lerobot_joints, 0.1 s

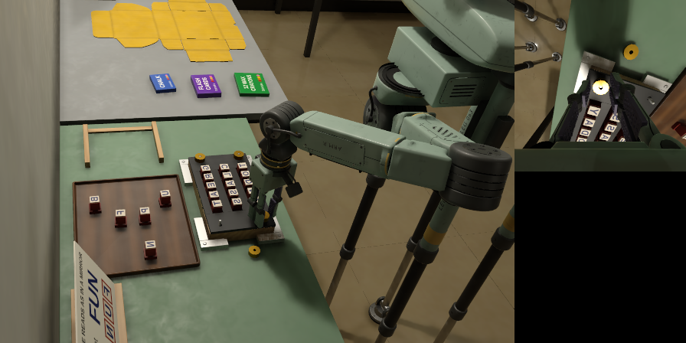R joints -84 110 87 142 75 76 -165, 520 57 61, 0 0 -100, 95 32 0, 32. Torso joints 618. Base. Camera 881 838 879, -30 -71 -63, -95 28 14
{"j1.pos": -83.9, "j2.pos": 110.0, "j3.pos": 86.7, "j4.pos": 141.6, "j5.pos": 74.9, "j6.pos": 76.4, "j7.pos": -165.4, "grip.pos": 27, "t1.pos": 618.3, "forward.pos": 0.0, "left.pos": 0.0, "turn_left.pos": 0.0}

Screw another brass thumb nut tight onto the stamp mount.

{"j1.pos": -83.9, "j2.pos": 110.2, "j3.pos": 86.7, "j4.pos": 141.7, "j5.pos": 74.8, "j6.pos": 76.3, "j7.pos": -166.7, "grip.pos": 27, "t1.pos": 618.3, "forward.pos": -0.1, "left.pos": -0.1, "turn_left.pos": 0.0}
